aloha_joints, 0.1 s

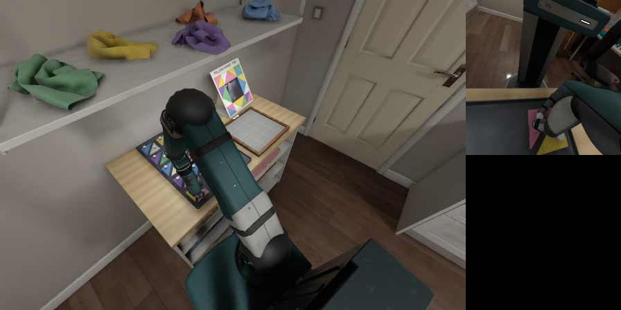R joints -6 40 110 56 -144, 429 5 30, 11 -34 -93, -89 38 -24, 4, tips 15 33 124, 16 59 125, 6 44 72. Torso joints 641. Base. Camera 4 129 769, 54 -37 -76, -56 -83 0
[-0.101, 0.707, 1.919, 0.985, -2.515, 0.04, 0.015, 0.033, 0.124, 0.016, 0.059, 0.125, 0.006, 0.044, 0.072, 0.641, 0.000, 0.000, 0.000]

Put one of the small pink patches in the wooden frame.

[-0.095, 0.667, 1.924, 1.016, -2.503, 0.01, 0.015, 0.034, 0.123, 0.015, 0.058, 0.125, 0.006, 0.044, 0.071, 0.641, 0.000, 0.000, 0.000]
